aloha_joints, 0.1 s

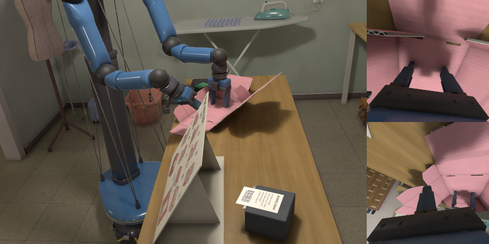R joints -1 11 92 33 -73 -82, 607 -92 107, 47 53 -71, -88 26 -39, 0. L joints -8 16 81 4 -96 -80, 530 138 16, 0 -7 -100, 100 3 0, 66. Torso joints 770. Base. Camera 1402 -1095 749, -59 65 -48, 77 63 -10
[-0.139, 0.278, 1.414, 0.065, -1.681, -1.393, 0.70, -0.013, 0.197, 1.610, 0.583, -1.271, -1.439, 0.00, 0.770, 0.000, 0.000, 0.000]

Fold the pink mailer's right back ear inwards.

[-0.136, 0.277, 1.393, 0.073, -1.659, -1.396, 0.71, -0.028, 0.307, 1.430, 0.581, -1.204, -1.468, 0.00, 0.770, 0.000, 0.000, 0.000]
